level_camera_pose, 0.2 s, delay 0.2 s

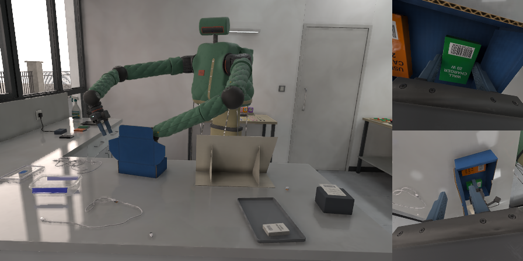R -492 352 1416, 40 91 -9, 28 -2 96, 46. L -241 570 1422, 0 100 1, 96 0 -28, 63. Base. Camera 590, 1 23 97, 100 -2 0
R377588604540591491528498596046 L440643606500600501596500472063 B500500500

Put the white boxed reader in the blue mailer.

L441626606500600501596500470063
